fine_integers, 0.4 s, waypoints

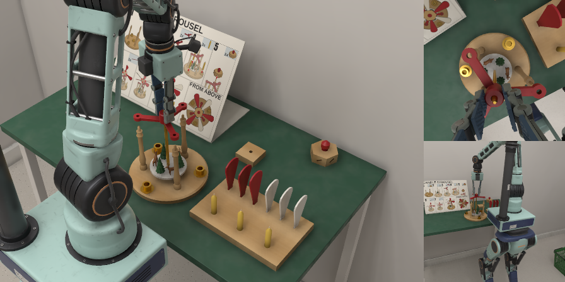R 368 156 222, 0 0 -100, -25 -97 0, 27. Base. Camera -363 -606 1061, 57 48 -67, 64 -77 0
36833,15600,22189,-31151,3887,7,2652,0,0,0

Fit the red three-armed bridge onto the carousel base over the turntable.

36833,15600,18989,-31100,3775,-32,0,-14,20,0
